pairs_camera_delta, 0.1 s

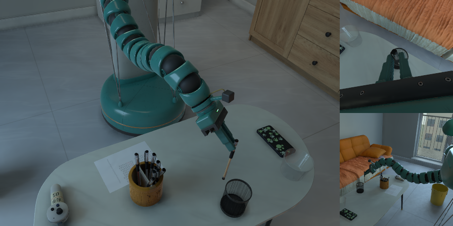R 174 89 788, 58 80 13, -39 42 -82, 13. Camera 837, 5 -73 -68

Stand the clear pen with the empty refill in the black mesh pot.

position x=+11 y=+11 z=-19 rotation rx=+6.0 ry=+11.5 rz=-1.7 grip=-10
